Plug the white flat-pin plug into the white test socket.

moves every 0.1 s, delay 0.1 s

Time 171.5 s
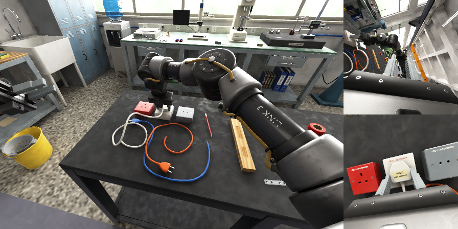C540 R489617402509592539598500478049e527540338 L410550344591479535500415447026e361594265 E487540

R500507500499500500500
R500501500500500500500
R500496500501500500500
R500495500
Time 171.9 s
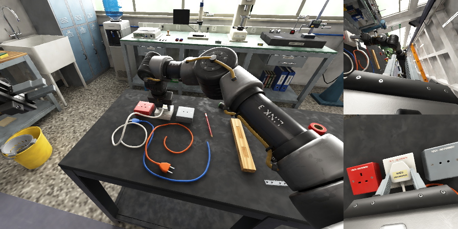C540 R489616401509592539598500478049e528539337 L410550344591479535500415447026e361594264 E487540

hold
hold
R500500499500500500500
hold
hold
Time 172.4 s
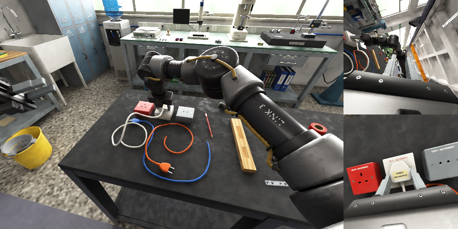C540 R489616400509592538598500478049e528539336 L410550344591479535500415448026e361594264 E487540

hold
R500500499500500500519
hold
hold
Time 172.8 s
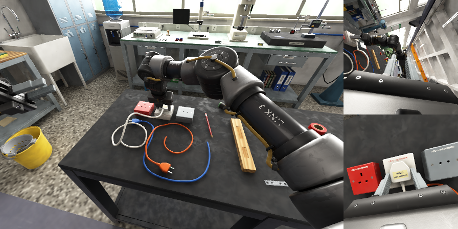C540 R489616400509592538598500478060e528539337 L410550344591479535500415447026e361594264 E487540

hold
R500496498501500500500
R499483494 L500501500
R498471489501500500500e505472495
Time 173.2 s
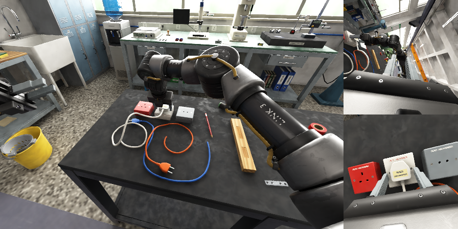C540 R489615400509592539598500478068e529538336 L410550344591479535500415448026e361594264 E487540

R499467484e506467494
R501468480e508465492
R502468477e510462490
R504469474e511461488
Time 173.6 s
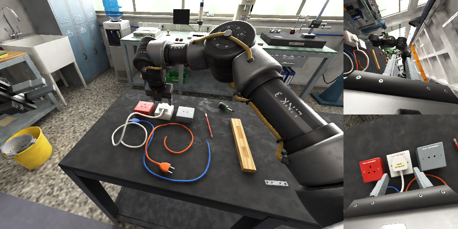C540 R488601393509591540598500478068e532526335 L410550344591479535500415447026e361593264 E487540

R506468472e513463488
R505472475e511469488
R503485486e505482492
hold
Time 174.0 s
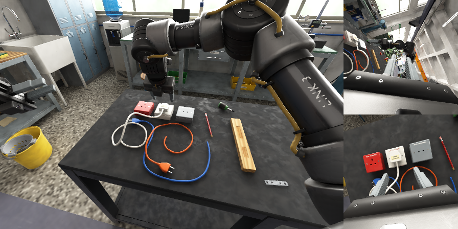C540 R490588383509591540598500478068e537511330 L410550344591479535500415447026e361594264 E487540

hold
hold
hold
hold
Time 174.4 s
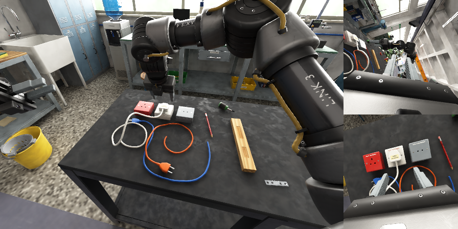C540 R490588383509591540598500478068e537510329 L410550344591479535500415448026e361594264 E487540

hold
hold
hold
hold
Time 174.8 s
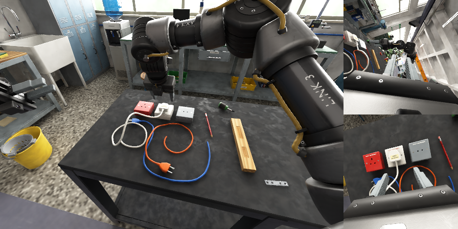C540 R490588383509591540598500478068e537510329 L410550344591479535500415447026e361594264 E487540

hold
hold
hold
hold
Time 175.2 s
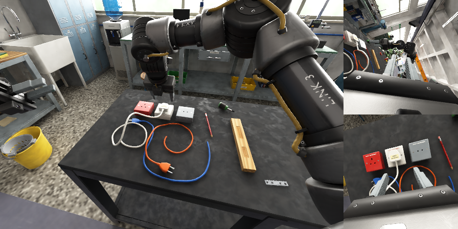C540 R490588383509591540598500478068e537510329 L410550344591479535500415447026e361594264 E487540

done
